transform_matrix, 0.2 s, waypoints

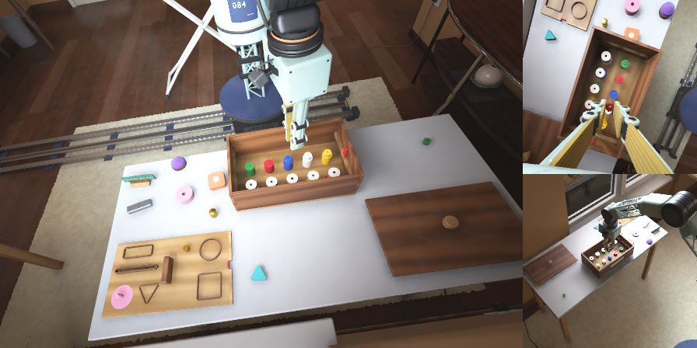R 960 60 890, 0 1 -100, -98 -18 0, 19. Camera 1353 -27 1363, -54 -2 -84, 13 99 -10
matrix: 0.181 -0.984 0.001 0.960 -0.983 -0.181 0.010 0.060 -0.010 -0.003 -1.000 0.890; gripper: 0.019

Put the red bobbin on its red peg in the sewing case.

matrix: 0.223 -0.975 -0.001 0.953 -0.975 -0.223 0.001 0.012 -0.002 0.001 -1.000 0.868; gripper: 0.012
